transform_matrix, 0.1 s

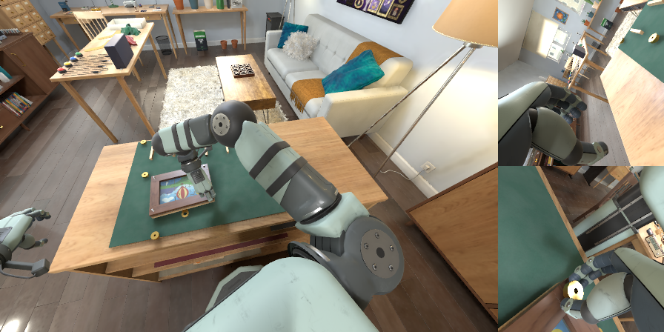R 441 -82 59, -1 0 -100, -100 2 1, 20, tips 12 23 104, 20 55 106, 5 56 105, -8 34 48. L 524 328 158, 41 10 -91, -89 27 -37, 47, tips 12 -10 104, 17 -69 105, 3 -69 105, -11 -69 102. Base. Head -34 52. Camera 117 -41 600, 51 -34 -79, -56 -83 0
right matrix: -0.022 -1.000 -0.006 0.441 -1.000 0.022 -0.001 -0.082 0.001 0.006 -1.000 0.059; gripper: 0.020; thumb: 0.012 0.023 0.104; index: 0.020 0.055 0.106; middle: 0.005 0.056 0.105; ring: -0.008 0.034 0.048
left matrix: -0.204 -0.891 0.406 0.524 -0.958 0.266 0.103 0.328 -0.200 -0.368 -0.908 0.158; gripper: 0.047; thumb: 0.012 -0.010 0.104; index: 0.017 -0.069 0.105; middle: 0.003 -0.069 0.105; ring: -0.011 -0.069 0.102
base: 0.000 0.000 0.000
head: -0.588 0.911

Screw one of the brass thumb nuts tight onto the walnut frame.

right matrix: -0.024 -1.000 -0.005 0.441 -1.000 0.024 -0.003 -0.081 0.003 0.005 -1.000 0.060; gripper: 0.021; thumb: 0.013 0.023 0.104; index: 0.021 0.055 0.106
left matrix: -0.204 -0.891 0.406 0.523 -0.959 0.266 0.102 0.329 -0.199 -0.368 -0.908 0.158; thumb: 0.012 -0.009 0.105; index: 0.018 -0.070 0.105; middle: 0.003 -0.069 0.106
